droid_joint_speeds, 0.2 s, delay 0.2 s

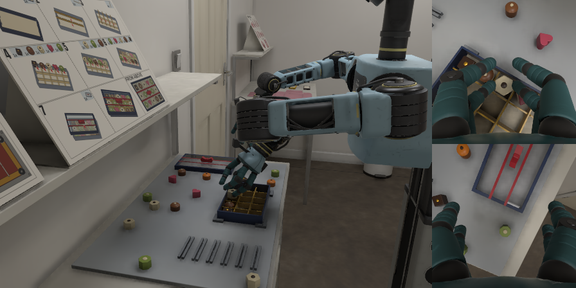R joints 106 86 -116 122 -101 56 -76, 462 -315 944, 38 18 -91, 42 -91 0, 112, tips 19 -66 131, 19 66 131, -19 66 131, -19 -66 131. L joints 83 2 -109 100 -132 101 43, 444 3 890, 58 34 -74, 50 -86 0, 20, tips 19 18 131, 19 -18 131, -19 -19 131, -19 19 131. Torso joints 710. Base. Camera 250 999 1364, 22 -92 -32, -97 -23 1

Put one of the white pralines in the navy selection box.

[0.00, 0.00, 0.00, 0.00, 0.00, 0.00, 0.00, 0.00, 0.000, 0.000, 0.000, 0.000, 0.000, 0.000, 0.000, 0.000, 0.000, 0.000, 0.000, 0.000, 0.01, -0.03, -0.03, -0.01, -0.01, 0.01, 0.03, 0.82, 0.000, 0.000, 0.000, 0.000, 0.000, 0.000, 0.000, 0.005, 0.000, 0.000, -0.006, 0.000, 0.000, 0.000, 0.000, 0.00]
